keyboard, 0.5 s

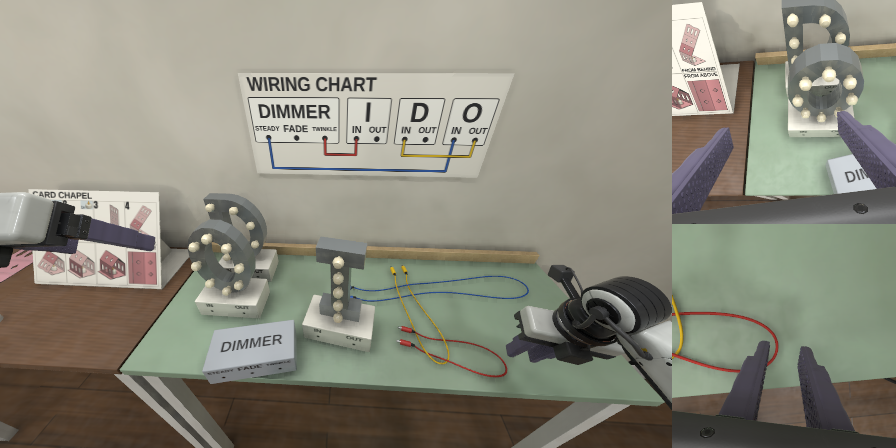R 403 515 267, 7 96 25, 96 0 -27, 31. L -367 239 296, -4 74 67, 100 0 6, 111. Base. Head 2 34. Camera 588, 0 56 83, 100 0 0

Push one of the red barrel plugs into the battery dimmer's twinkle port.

R> a5 f41 w5 k5 q1 j2
